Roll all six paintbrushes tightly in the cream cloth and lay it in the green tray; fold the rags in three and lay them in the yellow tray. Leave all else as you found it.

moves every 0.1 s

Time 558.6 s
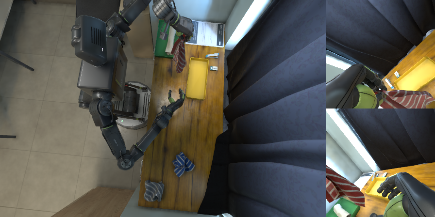C579 R520745327491535593599499510044t515517624i521577625m504576626r487577621l473580610e448736225 L526688379502599514401500516000t517454622i522444626m504447624r487451622l473449610e489672445

hold
hold
hold
hold
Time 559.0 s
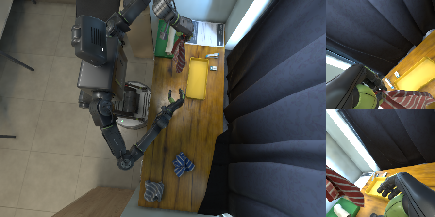C579 R520745327491535593599499510044t515517624i521577625m504576626r487577621l473580610e448736225 L526688379502599514401500516000t517454622i522444626m504447624r487451622l473449610e489672445

hold
hold
hold
hold
hold
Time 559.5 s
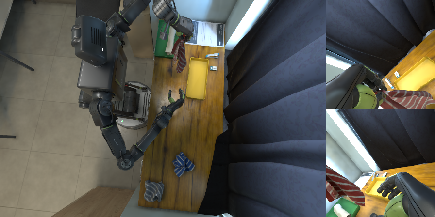C579 R520745327491535593599499510044t515517624i521577625m504576626r487577621l473580610e448736225 L526688379502599514401500516000t517454622i522444626m504447624r487451622l473449610e489672445

hold
hold
hold
hold
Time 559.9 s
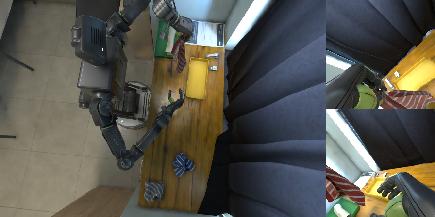C579 R520745327491535593599499510044t515517624i521577625m504576626r487577621l473580610e448736225 L526688379502599514401500516000t517454622i522444626m504447624r487451622l473449610e489672445

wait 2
Ri500499500l500499500
R499497503501501501500
R499495506t500501500m500499500r500499500
R499493510500501501500
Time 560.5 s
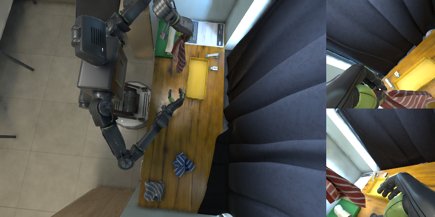C579 R520744327491534594600500510044t515517624i521576625m504576626r487577621l472579610e448736225 L526688379502599514401500516000t517454622i522444626m504447624r487451622l473449610e489672445

R499492513500502502500r500498500l500498500
R499490517501503502500t501506499i500497499m500498499
R499489519501503502500t500503500i500497500m500498500r500498500l500497500
R499488520501503503500t500505500m500498500
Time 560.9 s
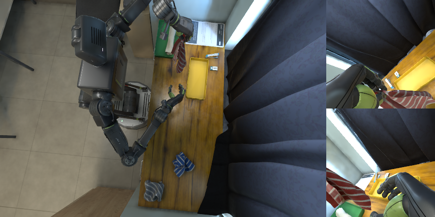C579 R520741334493533594600503507039t515521624i521574625m504575625r487575622l472577610e452741230 L526688379502599514401500516000t517454622i522444626m504447624r487451622l473449610e489672445

R499487520501504503500t500500501i500498500m500498500r500498500l500498500
R499487520501504503500t500504500
R499487519501504502500t500501500i500498500m500498500r500497500l500498500
R499487519501504502500t500504499m500499500
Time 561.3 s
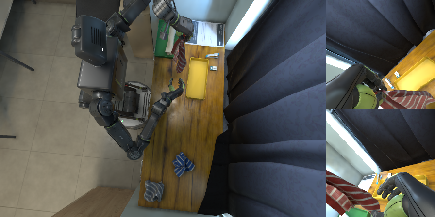C579 R520735343497531595600508501033t515524625i521572625m504572625r487573621l472575610e458748238 L526688379502599514401500516000t517454622i522444626m504447624r487451622l473449610e489672445

R499487520501503503500t499500500i500498500m500497500r500497500l500498500
R499487520501503503500t500503499i500499500m500499500
R499488520501503502500t500499500i500498500m500498500l500498500
R499489517501503502500t500504500
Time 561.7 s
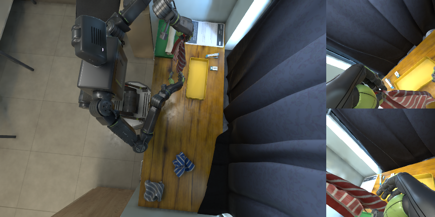C579 R520731351500530595599511497029t515526624i521570625m504570625r487570621l472573610e465752248 L526688379502599514401500516000t517454622i522444626m504447624r487451622l473449610e489672445

R498490514501502502500t500499500i500498500m500498500r500499500l500498500
R498493510500502502500t500503500m500499500
R499495507t500498500
R499497504
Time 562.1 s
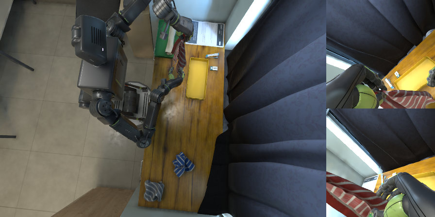C579 R520727357502529596599514493026t515527624i521568625m504569625r487569621l472571610e470753254 L526688380502599514401500516000t517454622i522444626m504447624r487451622l473449610e489672445

R499498501501500500500
hold
hold
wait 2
R499500499
